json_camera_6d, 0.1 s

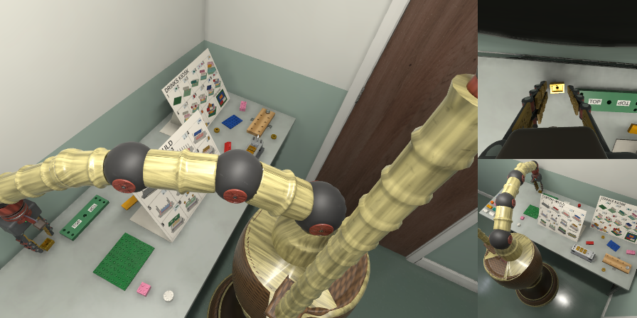R -654 266 930, -11 65 75, 33 -69 64, 47. Base. Camera 993, 11 -65 -75
{"arm": {"position": [-0.654, 0.266, 0.930], "rotation": [-0.939, -0.317, 0.134, 0.326, -0.692, 0.645], "gripper": 0.047}, "base": [0.000, 0.000, 0.000]}

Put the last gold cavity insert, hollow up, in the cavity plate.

{"arm": {"position": [-0.654, 0.271, 0.935], "rotation": [-0.942, -0.310, 0.130, 0.318, -0.695, 0.645], "gripper": 0.047}, "base": [0.000, 0.000, 0.000]}
